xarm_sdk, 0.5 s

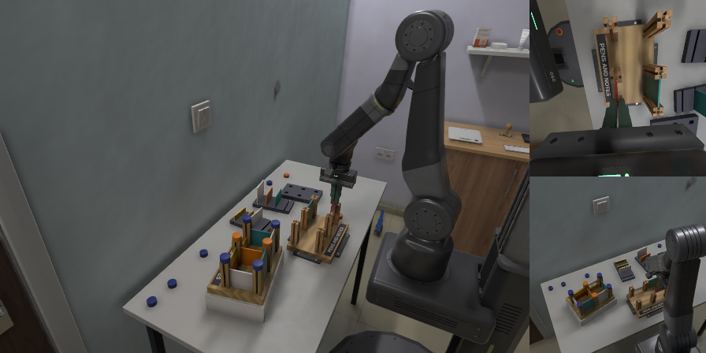R 345 -117 145, 0 0 -100, 100 -1 0, 3. Base. Camera 121 838 747, 41 -78 -47, -89 -46 1
arm.set_servo_cartesian([345.5, -117.3, 144.6, 179.7, 0.2, 89.7])
arm.set_gripper_position(21)
base.move(0.0, 0.0, 0.0)

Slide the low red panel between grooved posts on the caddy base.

arm.set_servo_cartesian([345.8, -117.9, 135.0, 179.7, 0.2, 89.6])
arm.set_gripper_position(29)
